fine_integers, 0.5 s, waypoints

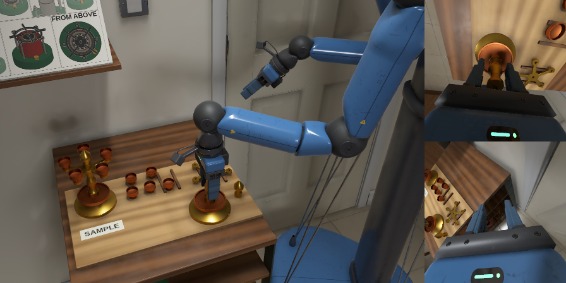R 372 -200 158, 71 4 -71, -16 -96 -21, 42. L 462 202 89, 0 0 -100, 40 -92 0, 46. Base. Camera 390 1034 845, 6 -81 -59, -100 -8 0
37214,-20032,15796,-27608,3453,-11333,4159,46225,20219,8877,-30732,-6349,41,4608,0,0,0

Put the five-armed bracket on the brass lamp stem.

37191,-20054,15718,-27603,3452,-11341,4159,45429,19773,11061,-30516,-6448,-890,4608,28,32,-1
